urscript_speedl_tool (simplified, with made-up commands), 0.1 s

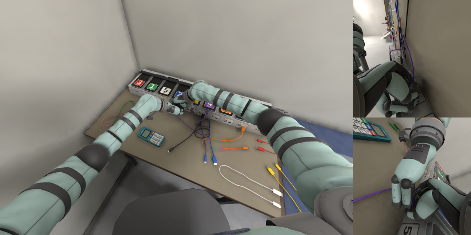R 25 552 454, 4 100 8, -92 1 38, 4, tips 15 28 90, 15 51 91, 6 38 53. L 21 548 444, 27 69 67, -92 0 38, 0, tips 17 -31 89, 16 -47 89, 5 -36 63. Base. Head -9 46. Camera 1330, 2 81 58, 100 -2 0

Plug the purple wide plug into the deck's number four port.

right: speedl(in_tool([-0.002, -0.005, 0.001, 0.00, 0.00, 0.00]), a=5)
right: rq_move(255)
right: set_thumb([0.000, 0.000, 0.000])
right: set_index([0.000, 0.000, 0.000])
right: set_middle([0.000, 0.000, 0.000])
left: speedl(in_tool([0.003, 0.002, 0.003, -0.02, -0.01, -0.02]), a=5)
left: rq_move(255)
left: set_thumb([0.008, -0.052, -0.030])
left: set_index([0.011, 0.039, -0.027])
left: set_middle([0.000, 0.000, -0.010])
set_base([0.000, 0.000, 0.00])
set_head([0.00, 0.00])
